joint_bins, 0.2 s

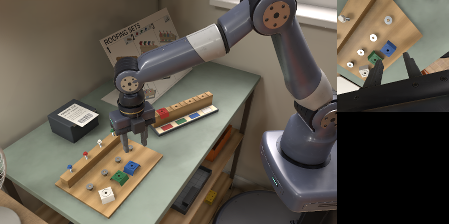R joints -3 43 68 0 69 69, 591 26 105, 0 0 -100, -91 -41 0, 44. Torso joints 455. Base. Camera 554 616 672, -8 -79 -61, -100 9 1

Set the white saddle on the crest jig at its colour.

115 142 103 128 140 144 102 128 128 128 128
